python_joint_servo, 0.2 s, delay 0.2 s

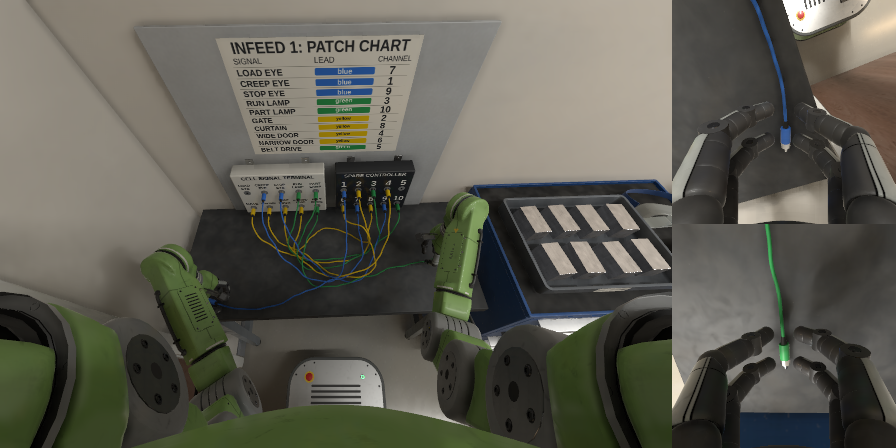R joints 18 7 10 90 130 137 107, 467 -314 46, -1 3 -100, 100 7 0, 19, tips 19 -17 147, 18 18 147, -18 18 147, -18 -18 147. L joints 34 -31 44 90 132 132 76, 319 356 45, -1 -3 -100, -93 36 0, 19, tips 18 17 147, 18 -18 147, -18 -18 147, -18 18 147. Torso joints 836. Base. Head 0 57. Camera 102 0 809, 54 0 -84, 0 -100 0
right.servo_j([0.312, 0.123, 0.171, 1.567, 2.265, 2.396, 1.863])
right.gripper.move(0.019)
right.move_thumb(0.019, -0.017, 0.147)
right.move_index(0.018, 0.018, 0.147)
right.move_middle(-0.018, 0.018, 0.147)
right.move_ring(-0.018, -0.018, 0.147)
left.servo_j([0.601, -0.539, 0.767, 1.574, 2.310, 2.307, 1.326])
left.gripper.move(0.019)
left.move_thumb(0.018, 0.017, 0.147)
left.move_index(0.018, -0.018, 0.147)
left.move_middle(-0.018, -0.018, 0.147)
left.move_ring(-0.018, 0.018, 0.147)
torso.move(0.836)
base.move(0.000, 0.000, 0.000)
head.move(0.000, 1.000)

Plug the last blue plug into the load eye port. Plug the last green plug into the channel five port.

right.servo_j([0.314, 0.131, 0.113, 1.536, 2.367, 2.247, 1.919])
right.move_thumb(0.019, -0.018, 0.147)
right.move_index(0.018, 0.018, 0.146)
left.servo_j([0.624, -0.478, 0.673, 1.539, 2.382, 2.194, 1.418])
